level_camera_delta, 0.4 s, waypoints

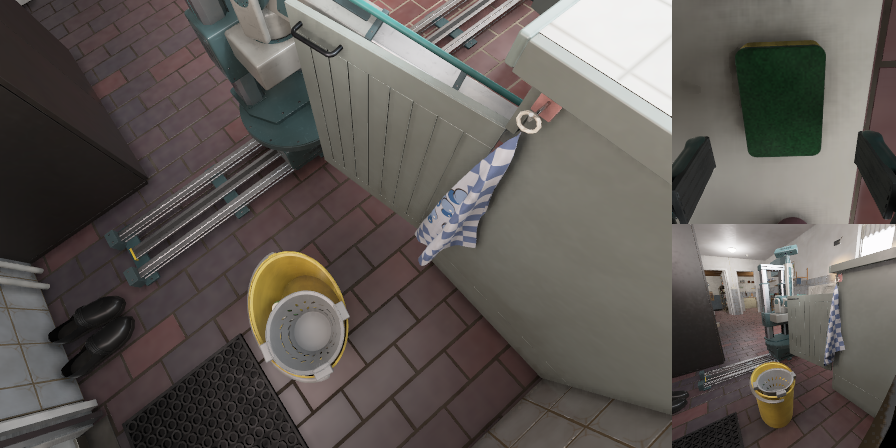R 500 935 385, 0 100 0, -62 0 78, 92. Base. Camera 1173, -9 94 33, 99 10 0

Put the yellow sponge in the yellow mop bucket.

R493540494500500500496
